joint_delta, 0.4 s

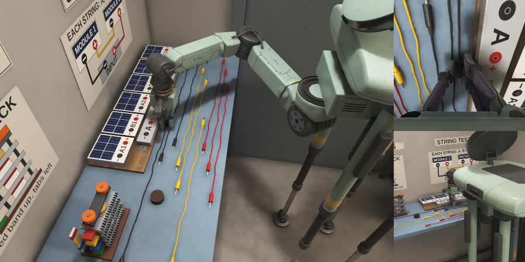R joints 60 101 -82 105 -77 95 -41, 705 -50 21, 0 0 -100, 100 -5 0, 16. Torso joints 575. Camera 499 699 806, 8 -67 -74, -99 -12 -1

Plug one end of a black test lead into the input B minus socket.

R500499499501499499500492
